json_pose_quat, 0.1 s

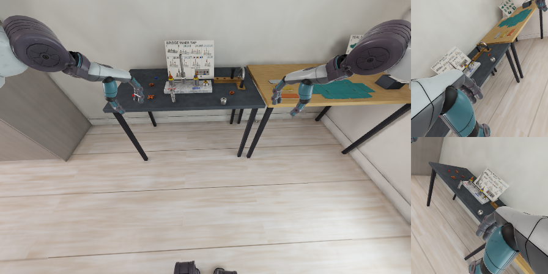R 642 -310 1082, 0 0 -100, 90 43 -1, 60, tips 21 18 153, 34 98 155, 9 99 154. L 643 293 1089, 1 0 -100, -89 46 -1, 60, tips 21 -18 153, 34 -98 154, 9 -98 155. Base. Head 0 50. Camera 205 1 1410, 64 0 -77, 0 -100 0
{"right": {"position": [0.642, -0.310, 1.082], "rotation": [0.001, -0.536, -0.845, 0.003], "gripper": 0.060, "thumb": [0.021, 0.018, 0.153], "index": [0.034, 0.098, 0.155], "middle": [0.009, 0.099, 0.154]}, "left": {"position": [0.643, 0.293, 1.089], "rotation": [0.003, -0.521, 0.854, -0.002], "gripper": 0.060, "thumb": [0.021, -0.018, 0.153], "index": [0.034, -0.098, 0.154], "middle": [0.009, -0.098, 0.155]}, "base": [0.000, 0.000, 0.000], "head": [0.002, 0.871]}

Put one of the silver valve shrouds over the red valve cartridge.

{"left": {"position": [0.644, 0.293, 1.089], "gripper": 0.061, "thumb": [0.021, -0.017, 0.153], "index": [0.034, -0.099, 0.154]}, "base": [0.003, -0.029, 0.001]}
